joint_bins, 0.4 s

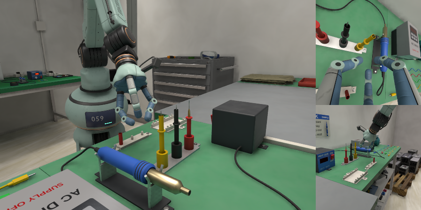R joints -6 22 110 47 -6 32, 604 47 119, 68 0 -74, 20 -96 18, 31, tips 0 -23 147, 21 12 146, -21 12 146. Torso joints 211. Base. Camera 1110 -83 288, -91 33 -26, 35 94 -3

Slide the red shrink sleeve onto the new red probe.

129 125 160 57 86 215 57 128 128 128 128 128 128 128 128 128 128 128 128 128
